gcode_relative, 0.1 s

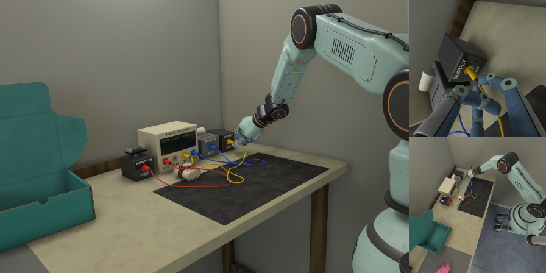R 695 -313 44, 77 -1 -64, -64 1 -77, 16, tips 0 28 102, 9 4 143, -9 4 143. Base. Camera -155 630 391, 71 -66 -24, -69 -73 -5

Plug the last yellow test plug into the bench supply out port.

G91 G1 X0.0 Y0.0 Z0.0 A0.0 B0.0 C0.0 S14.7
M100 (index) -1.7 -0.7 -2.7
M100 (middle) 1.8 -0.6 -2.6
